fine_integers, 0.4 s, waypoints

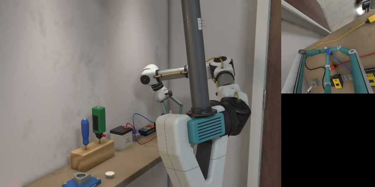R 585 -479 53, -30 -35 -89, 57 68 -46, 13, tips 0 -11 197, 14 5 198, -12 5 197. Base. Camera -611 755 590, 75 -62 -22, -64 -77 -2
58492,-47892,5251,-9903,-27234,6685,1298,0,-1103,19678,1404,497,19786,-1181,477,19746,0,0,0

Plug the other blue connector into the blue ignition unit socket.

60500,-44260,12028,-13464,-29659,2499,0,0,-324,19426,-228,-132,19178,395,-178,19145,11,6,1
